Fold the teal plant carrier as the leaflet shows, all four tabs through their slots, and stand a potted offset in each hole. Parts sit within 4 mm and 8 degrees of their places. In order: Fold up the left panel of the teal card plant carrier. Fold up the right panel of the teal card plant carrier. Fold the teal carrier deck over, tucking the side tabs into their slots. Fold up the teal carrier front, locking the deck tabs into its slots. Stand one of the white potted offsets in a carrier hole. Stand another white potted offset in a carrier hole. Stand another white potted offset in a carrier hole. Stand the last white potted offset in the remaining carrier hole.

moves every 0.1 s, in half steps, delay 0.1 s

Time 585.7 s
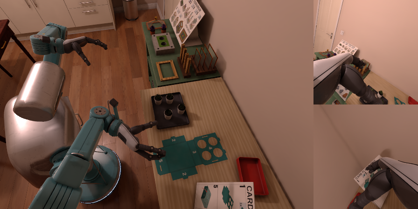C557 R497639300596523517520492402096t515488623i521606624m504606625e437612250 L429627395580541457450507414096t515512623i521394624m504394625e359640456

hold
R498496499 L498496499
R496486498e483478502 L496486498e512494500
R496470498e472458505 L496472498e515486497
R496458498501500498500e471444507 L496458498501500498500e515476494
R496450498e472442505 L496450498e511470492
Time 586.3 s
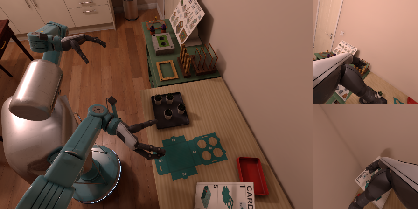C557 R496633300596523517520492402096t515488623i521606624m504606625e433605251 L428621394581541457450508414096t515512623i521394624m504394625e361637455

R498444499e476444503 L498444499e509464491
R500448500e486450501 L500448500e505464491
R500454500e493454501 L500454500e502466492
R500458500e497458501 L502458501e501468494
R500456500e498458499 L500456500e501468494
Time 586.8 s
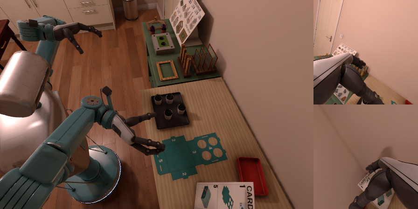C557 R496620299596523517520492402096t515488623i521606624m504606625e429591251 L428608394581541457450508414096t515512623i521394624m504394625e363628453

R500456500e500458500 L500456500e499468493
R500458500e500458500 L500458500e499468493
R502460501e502458501 L502460501e499470493
R502458501e502458501 L502458501e501468494
R502458501e502458501 L502458501e502468492
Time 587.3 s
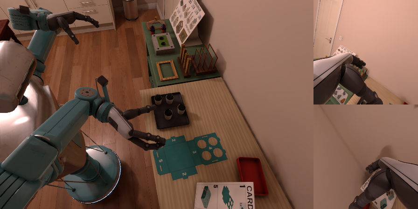C557 R496609299596523517520492402096t515488623i521606624m504606625e429583251 L428598394581541457450508414096t515512623i521394624m504394625e362622452

R502458501e500458500 L502458501e505470491
R502460501e502460501 L502460501e507472492
R502466501e504460502 L504466502e507476492
R502476501499500502500e504464505 L504476502499500502500e507484495
R504488502e504478505 L504488500e512496495
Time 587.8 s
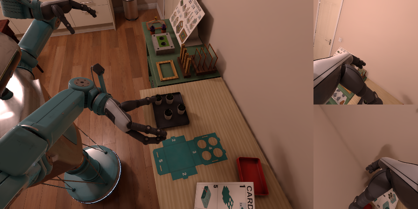C557 R496599300596523517520492402096t515488623i521606624m504606625e430570252 L429587395580541457450508414096t515512623i521394624m504394625e364614450

Le511502497
L502500501
hold
hold
hold
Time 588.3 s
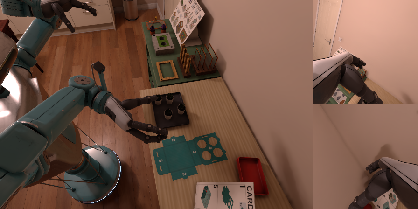C557 R497599300596524517520492402096t515488623i521606624m504606625e430569252 L429587395580541457450507414096t515512623i521394624m504394625e365614449

R500500500 B501499500
L500500500 B507494498
B517486494
B528478491
B537470488
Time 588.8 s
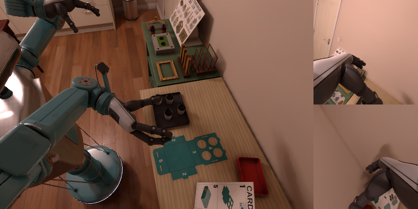C557 R504598296596523516518492402096t515488623i521606624m504606625e437569250 L438587392580541456449507415096t515512623i521394624m504394625e376614448

B543465486
B546462485
B547462485
B545463485
B541467486
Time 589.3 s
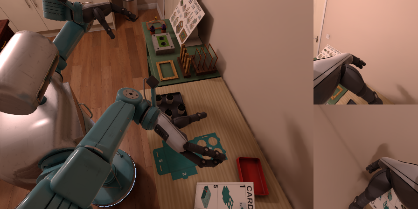C557 R535599282597524510513492401096t515488623i521606624m504606625e465569239 L474587381577541451444507418096t515512623i521394624m504394625e414614441

B534472489
B525479492
B515488495
hold
hold
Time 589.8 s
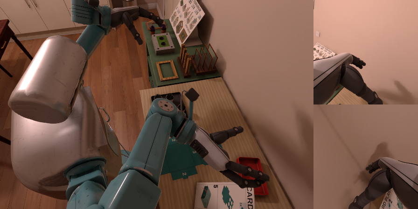C557 R549599274597524508510492401096t515488623i521606624m504606625e478569234 L492587375575541449442507419096t515512623i521394624m504394625e433614436

hold
hold
hold
hold
hold
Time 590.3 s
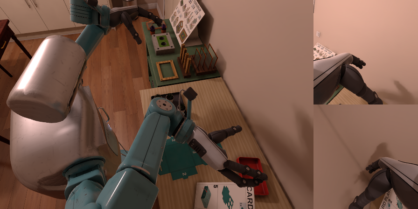C557 R548599275597524508510492401096t515488623i521606624m504606625e477569234 L491587376576541449442507419096t515512623i521394624m504394625e432614436

hold
hold
hold
R526542489514502528500t500501500i500499500m500499500e537534470 L520522493507510499500t500499500i500501500m500501500
R551584478530504557500t500506501i500494501m500493500e558558452 L539544483514518499500t500494501i500506501m500507500
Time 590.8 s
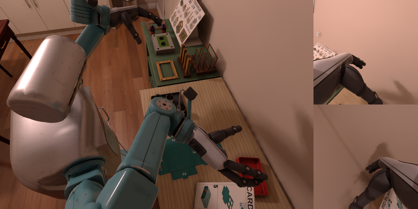C557 R549599275596525508510493401096t515488623i521606624m504606625e477569234 L491587376575541449441508420096t515512623i521394624m504394625e432614436

R556602476540506569500t500511501i500489501m500488500e553560456 L553556479518522501500t500488501i500511501m500512500
R540594485543506567500t500515501i500486501m500488500 L551556478519524499500t500485501i500514501m500512500
R519584499545506563500t500513500i500488500m500488500 L543554480518524496500t500487500i500512500m500512500
R509576509548506563500t500512500i500489500m500488500 L541556479518524496500t500488500i500511500m500512500
R499568518552508560500t500513500i500489500m500488500 L545558477521524495500t500487500i500511500m500512500
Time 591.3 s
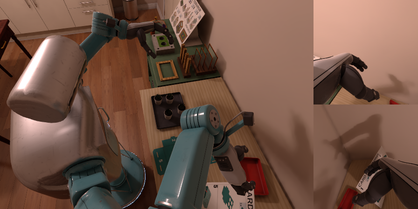C557 R558627272564573525494537407066t515507624i521587626m504588625e491584224 L504603369563550441425522438065t515493624i521413626m504412625e435628438

R492558527556510556500t500513500i500489500m500488500 L544560474522524494500t500487500i500511500m500512500
R483546536558512552500t500511500i500488500m500488500 L539560474520524493500t500489500i500512500m500512500
R476536539559514550500t500509500i500490500m500489500 L534560475521522491500t500491500i500510500m500511500
R474528543560514549500t500505499i500495499m500498499 L530562475522522489500t500495499i500505499m500502499e496536498
R473522545564516546500t500499500i500498500m500498500 L526564473523520487500t500501500i500502500m500501500
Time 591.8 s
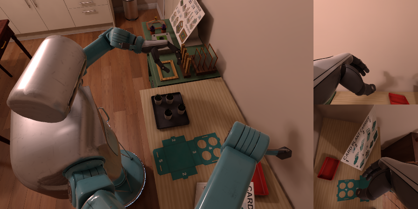C557 R552639283533573560459568439034t515522624i521571625m504572625e497595220 L513620362555558440416538461033t515477624i521429625m504428625e436640437

R472516544566520543500t500502500i500499500m500498500 L522566473524518486500t500501500i500501500
R469512540565522540500t501508499i500493499m500496500 L517568473524516486500t501491498i500507498m500505499
R467510535566522538500t500501500i500499500m500498500 L513570473523514487500t500499500i500501500m500502500
R469508528566524538500t500504499i500497499m500498499 L506570472523514487500t500496500i500502500m500501500
R467508519566526538500t499498500i500503500m500500501 L503570474523512487500t500490498i500506499m500503499
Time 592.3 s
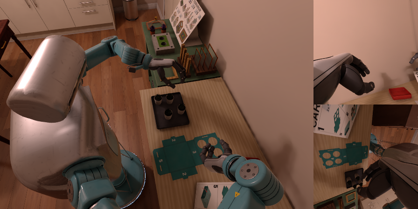C557 R545641293526543587429570487028t516526624i521567625m504569625e497607212 L517636356554564445417553481028t516474624i521433625m504430625e436648435

R466512509563528539500m500500501 L500572475523508487500t500499500i500501500m500501500e495536493
R467518498562530541500t500498501i500502501 L499572477520506488500t499504501i500497501
R469526490559532541500 L497570476520506488500
R471536482557534542500m500500499 L496570477521506491500t500504501
R473542478553536545500 L495568477521506491500i500499500
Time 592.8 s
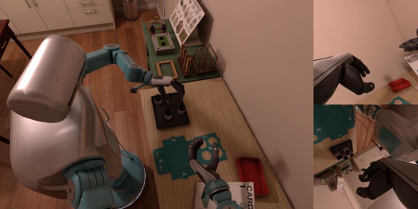C557 R538644294544504590414532540030t515524624i521569626m504569626e486630197 L517655350557568454423564498028t515475624i521432626m504431625e435659432

R479552475547538551500e421578473 L494570478519504490500
R486562476544538553500e424572484 L494570478518504492500
R493572480537540557500e429570493 L494570478518504492500
R497578485534540559500e434570500 L491572479518504492500
R503586490528540561500 L491572479518504492500
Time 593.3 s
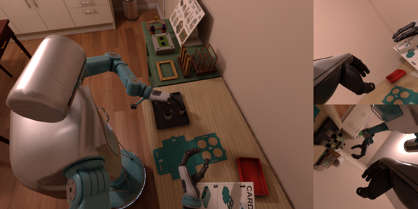C557 R536661287576502565439466572030t515524625i521569626m504569625e463654191 L515675344562570464430570514029t515476625i521431625m504431625e432672427

R504592497525538564500 L491572479520502493500e489536478
R503594506521536566500 L489572478520502493500e487534477
R500598513518536567500 L489574478518502492500e486536476
R495602522517534569500 L491574479518502492500
R487600532518532571500 L490574481520502493500
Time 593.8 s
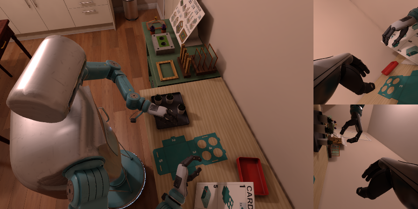C557 R537688288581540542497432573030t515524625i521569626m504569625e449675199 L513694339567570475435571528029t515476625i521431625m504431625e428682421

R475598541517528573500 L488574480519502494500
R465596552517526573500 L488574480519502494500
R454592564520522572500 L491574479519502494500e487530470
R449580568522518569500 L490568481517502493500e489526474
R463548546515510544500 L492542489
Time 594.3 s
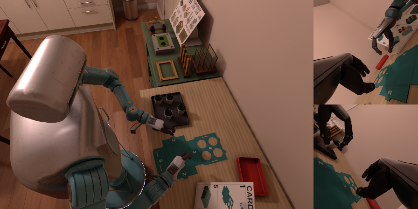C557 R526714302550578538556438555030t515524625i521569626m504569625e434697224 L511713334570570486440569541029t515476625i521431625m504431625e424690413

R486518517504504518500 L496516495504500500500
hold
R501500498 L502500501500500500500
L502500501
hold
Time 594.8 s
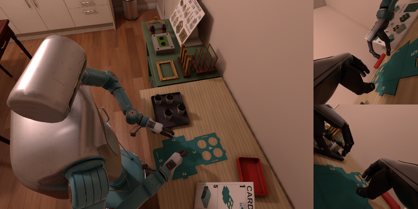C557 R524716304545581538562441552030t515524625i521569626m504569625e433699227 L510715333571570487440568542029t515476625i521431625m504431625e424691412

R494512499 L493514501
R480536498 L480540503
R475548500 L476546503500502500500
R484546500 L486526501
R496532498500502500500
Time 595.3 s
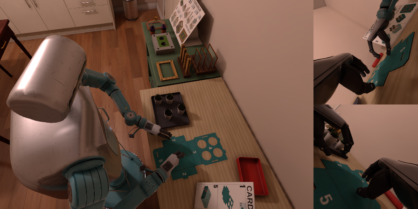C557 R520723304545581538562441553030t515524625i521569626m504569625e430698227 L507722334571570487441568543029t515476625i521431625m504431625e419694411

R501518498
Rt499494501
Rt499492502
Rt499491502
Rt499489502
Rt499488502
Rt499487502
Rt498486502
R502512501t498485502 L504502502
Rt498484502
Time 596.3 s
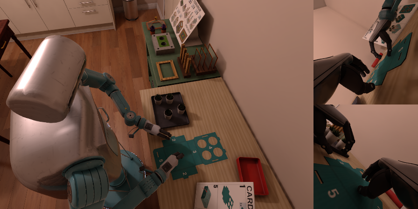C557 R520725304545581538562441552025t516529623i521569626m504569625e429698227 L507722334571570487441568543029t515476625i521431625m504431625e418694411

Rt498484502 L503500499
Rt498483502
Rt498482502 L500502500
Rt498481502 L500508500500498500500
Rt498481502 L502516501
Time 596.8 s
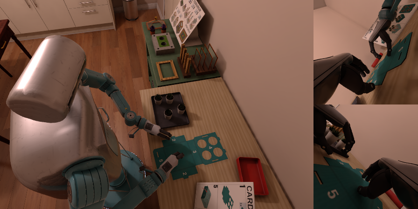C557 R520724304545580538562441552026t515528624i521569626m504569625e429698227 L507723334571570487441568543029t515476625i521431625m504431625e418694411

Rt498480502 L503512495
Rt498479502 L505506491
L504504489
Rt499479502 L505504487t501502500
Rt499478501 L504502484
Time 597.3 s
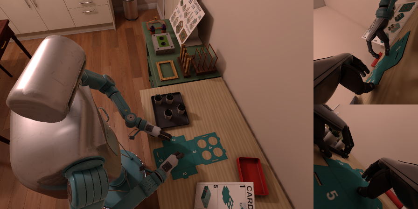C557 R520724305546580538562440551027t515527624i521569626m504569625e429698228 L508724332571569487441568542027t514474624i521431625m504431625e419696408

L504498484t501503500
Rt499478501 L505488487t503503501e515496497
Rt499477501 L504480489e517492502
L502474488t506499500
L502472483t506496500
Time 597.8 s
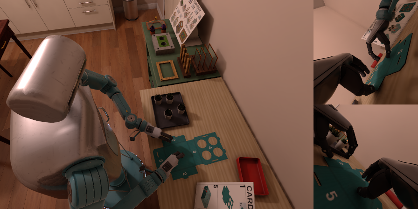C557 R520724305546580538562440551028t515526624i521569626m504569625e429698228 L508721330571570488440568543034t511481625i521431625m504431625e422695408

Rt499477501 L504472475t507495500
Rt499477501 L507472470497500501500t508493499
Rt499477501 L511480463493498508500t510491499
Rt500477501 L517490457489496517500t511489499
L519508456486494522500t512491499
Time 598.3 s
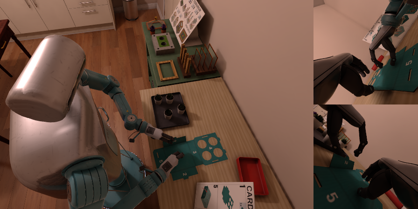C557 R520724304546580538561440552029t514525624i521569626m504569625e429698228 L510715323567573487436566539026t514473623i521431625m504431625e428694404

Rt501476501 L521524461484492521500t509498500
Rt501476501 L518540471483492518500t498503501e511510463
L514554478483492518500t494504501
L508542486489496512500t494504501
hold
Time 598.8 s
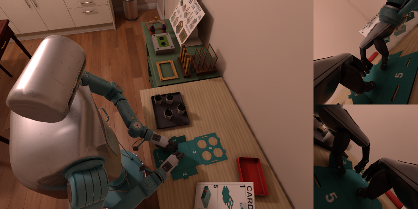C557 R520724304546580538561440552030t514525624i521569626m504569625e429698228 L513724315556581480424559527025t516472624i521431625m504431625e430697394

Rt501477501 L502508501t499504501
Lt499506501
Rt502477501 Lt499507501
L504496502t499508501
L504478502t499509501
L500454509505502496500t499509501
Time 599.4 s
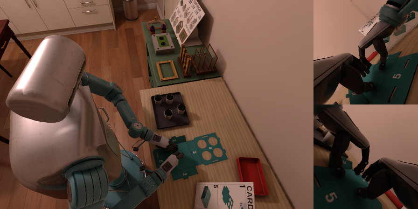C557 R521724304546580538561440552030t515525624i521569626m504569625e429698227 L513724315555581480423558527028t515474624i521431625m504431625e431697394

Rt502478501 L491436520511504488500t500501500
L482446545515506481500t501498500e494478556
L474472572516508479500t501496500
L475502580515508481500
L479524564513506480500
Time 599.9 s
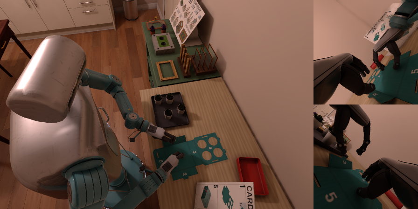C557 R521724304546580538561440552030t515525624i521569626m504569625e429698227 L509713329566574486434565538030t515476624i521431625m504431625e426692409

L487540536509504484500
L493548512
Rt503478501 L499546502501502498500e485512490
L501536498
L502522496
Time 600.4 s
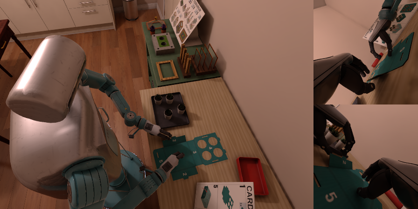C557 R521724304546580538561440552030t515525624i521569626m504569625e429698227 L507723333571570487440568542029t515476625i521431625m504431625e418695410

L502510492
Rt503479501 L504504489
Rt503479500 L505504487
L506502485t501502500
L506500485t501503500
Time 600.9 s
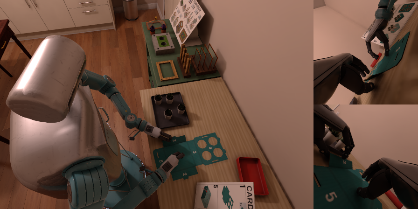C557 R521724304546580538561440552029t515525623i521569626m504569625e429698227 L508724331570570487440568542027t514474624i521431625m504431625e419696407

L505494487
L502484492t501503501
L501476494
Rt503480502 L502472492t500499500
L506474485
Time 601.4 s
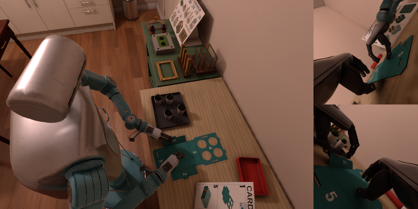C557 R521724304546580538561440552030t515525623i521569626m504569625e429698227 L508721328570570487440568542031t515477625i521431625m504431625e421696406

L507474479
L509480471498498504500
L514486466493496512500e533496477
Rt503481502 L517496464488494518500t501498500e536496472
L517508464487494520500t501497500
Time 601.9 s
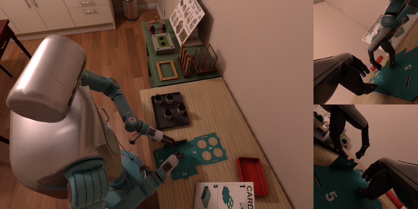C557 R521724304546580538561440552029t515525623i521569626m504569625e429698227 L511716322567573486436566539031t514477625i521431625m504431625e426695403

L515530467487492520500
Rt503481502 L516552475484492521500
L511554483487494516500
L506530494492496507500t501499499
Lt502504500
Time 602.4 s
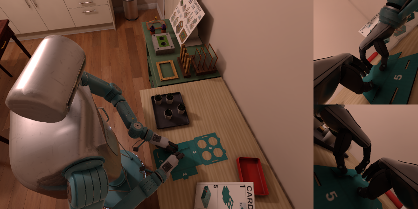C557 R520724304546580538561440552029t515525624i521569626m504569625e429697227 L513724315556581480424559527022t513469623i521431625m504431625e430698393

L503512499t503507501
Rt503481502 Lt503509502
R499516502 Lt504510503
R500500500499498502500 Lt504511503
R500484496499496502500 Lt504512503
R502480476497490496500t503483501 Lt505513503
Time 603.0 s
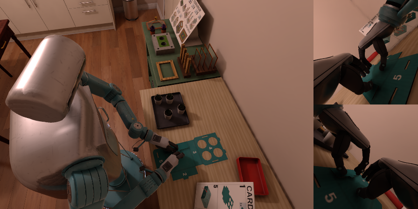C557 R520722304545581538561441553038t517517626i521569626m504569625e430697226 L513724315556581480424559526023t514470623i521431625m504431625e429698393

R501484457498486492500t501490500 Lt505514503
R501486448498482487500t499499500 Lt505516503
R500486445498482487500t497513500 Lt505516503
R499492427496486482500t497516499 Lt505517503
R496500411496490477500 Lt505518503
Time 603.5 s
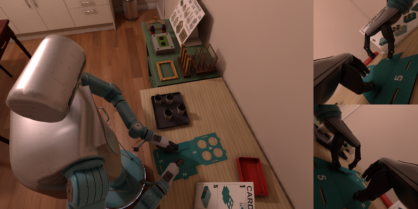C557 R520718293547578542548437562040t516514626i521569626m504569625e437685208 L514723315556581480424559526025t515471623i521431625m504431625e430698393

R497516426497492476500t499507499
R500528454498494478500 Lt505519502
R502532480499498486500 Lt506520502
R500528496
R500516504 Lt506521501
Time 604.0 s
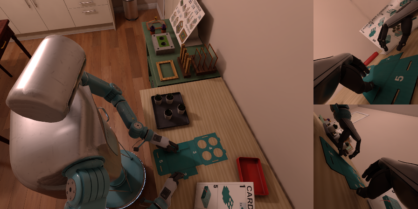C557 R520724279558569544533432565030t515524625i521569626m504569625e441673198 L514723315556580480424559526026t515472624i521431625m504431625e430698393

R500508509 Lt505522501
R498504512
R497504514t502498500 Lt505522502
R497502514t502497500 Lt506523502
R497498514
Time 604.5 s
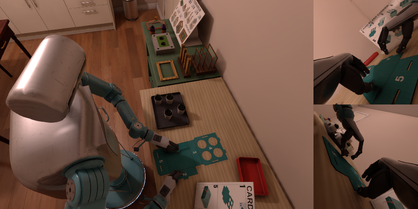C557 R519724282558569543533432565029t513526624i521569626m504569625e440675200 L514723315556580480424560526027t515473624i521431625m504431625e430698393

R498490512t504497500 Lt506523501
R499480511 Lt506524501
R497474510t507501500
R495472513t508504500
R496472520t509506500 Lt506524501
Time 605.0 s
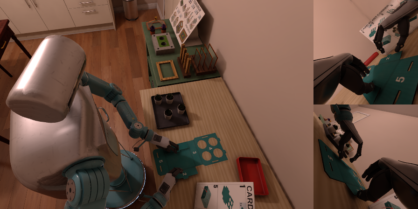C557 R519720284558570543533432566036t511518624i521569626m504569625e439675200 L514723315556580480424559526028t515474624i521431625m504431625e430697393

R494474528503500504500t510508500
R493482537503502511500t511510500 Lt506524501
R497492544504504518500t513510500 Lt506524501
R502510547504506525500t514508500
R502524542506508526500 Lt506525501
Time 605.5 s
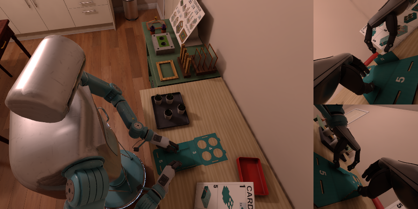C557 R517716293551575542542436564026t521528624i521569626m504569625e436681205 L514723315556580480424560526028t515475624i521431625m504431625e430698393

R501540535507508524500t497497500
R500556525507508524500t493496500
R501542514505504516500t493496500
hold
Rt498495501
